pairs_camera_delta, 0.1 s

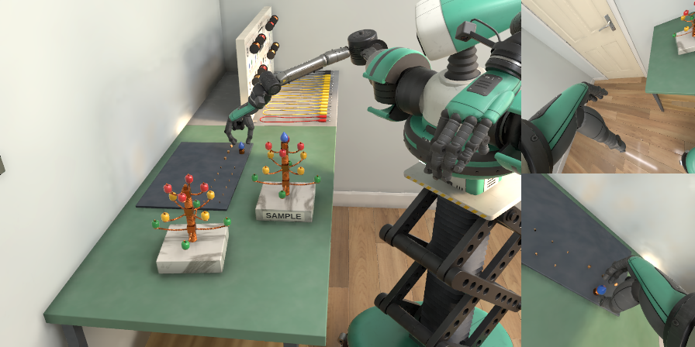R -66 -113 1616, 5 88 47, -99 -3 15, 31, tips 15 24 125, 24 70 125, 6 70 125, -10 41 66, -21 39 60. L 311 -25 750, 6 88 47, 86 -29 43, 96, tips 15 12 123, 21 -106 124, 4 -106 125, -13 -107 122, -28 -104 102. Base. Camera 1537, -6 -88 -47

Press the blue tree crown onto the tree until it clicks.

R: position x=+1 y=+15 z=+9 rotation rx=+0.0 ry=+0.0 rz=+0.1 grip=-1 thumb thumb_x=+0 thumb_y=+0 thumb_z=+0 index index_x=+0 index_y=+0 index_z=+0 middle middle_x=+0 middle_y=-1 middle_z=+0 little little_x=+0 little_y=+0 little_z=-1 | L: position x=+0 y=+0 z=+0 | base forward=+0 left=+0 turn_left=+0.0
